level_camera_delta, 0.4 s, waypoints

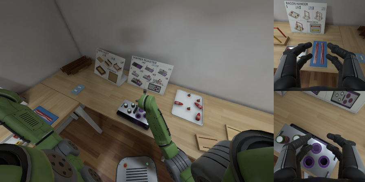R 53 609 391, -2 85 53, 100 0 4, 40, tips 19 -28 147, 18 28 147, -18 29 146, -18 -28 147. L -699 428 269, -76 58 31, 38 0 93, 40, tips 18 28 147, 18 -28 147, -18 -28 147, -18 28 147. Base. Camera 741, 0 76 65, 100 0 0

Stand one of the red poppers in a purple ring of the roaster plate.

R580510520508552497499t500500500i500500500m500500500r500500500 L501499500500499500501t500501500i500500500m500500500r500500500 B500500500
